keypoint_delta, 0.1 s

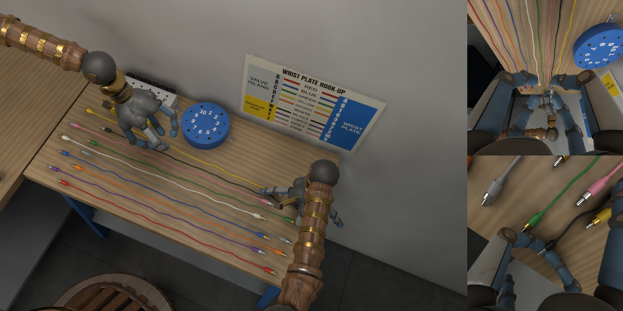R 280 1242 440, -1 100 0, 39 0 92, 7, tips 0 -14 162, 140 0 162, 0 12 160, -129 0 171. L -162 1036 580, 46 86 -20, -28 36 89, 45, tips 0 32 179, 32 0 179, 0 -32 179, -32 0 179. Base. Camera 1243, 4 89 45, 100 -5 0

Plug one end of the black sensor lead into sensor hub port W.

R500488500505500507499500493t500508493i493500505m500489492r499500499 L500500500494509521507492479t500513500i513500500m500486500r486500500 B500500500
